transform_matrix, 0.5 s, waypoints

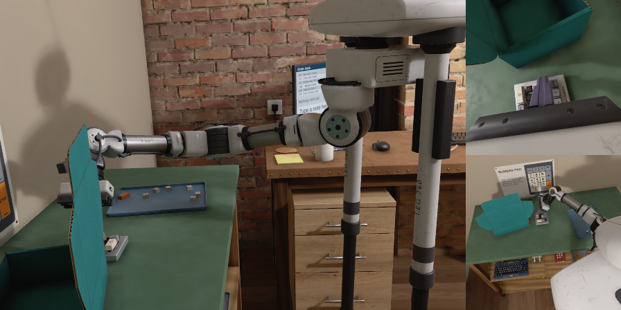R 884 -2 54, 20 60 -77, 94 -35 -2, 0. Base. Camera 832 965 475, -29 -92 -27, -95 31 -5
matrix: 0.281 0.938 0.204 0.884 0.720 -0.346 0.601 -0.002 0.634 -0.022 -0.773 0.054; gripper: 0.000
base: 0.000 0.000 0.000

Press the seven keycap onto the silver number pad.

matrix: 0.281 0.938 0.204 0.884 0.720 -0.346 0.601 0.000 0.634 -0.022 -0.773 0.043
